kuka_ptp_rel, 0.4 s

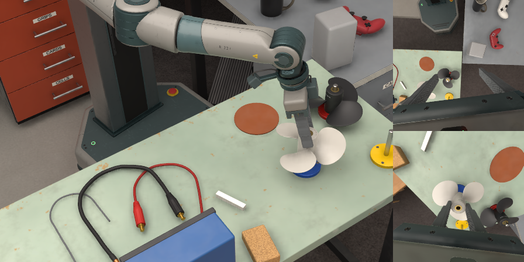R joints 95 12 -99 45 101 -75 -8, 847 -104 915, 17 15 -97, -64 77 0, 44. L joints 121 30 -102 82 115 -98 50, 646 191 1133, 0 0 -100, 0 100 0, 128. Torso joints 626. Camera 1471 -934 1986, -55 44 -71, 67 74 -6

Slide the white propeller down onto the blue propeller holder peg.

R: PTP_REL {A1 -1.52, A2 -0.11, A3 -2.22, A4 0.13, A5 0.76, A6 2.87, A7 -0.04}
R: GRIP(34.3)
